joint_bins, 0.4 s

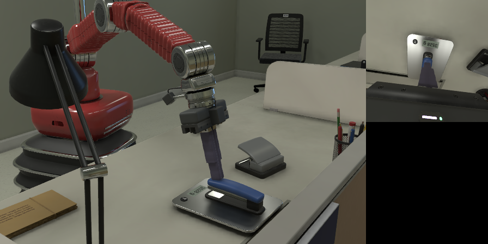R joints 34 61 46 6 59 -22, 719 -449 81, 25 -6 -97, 25 97 0, 0. Camera 977 -1303 502, -35 88 -31, 93 37 -1

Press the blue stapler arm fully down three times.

128 124 122 127 138 129 0
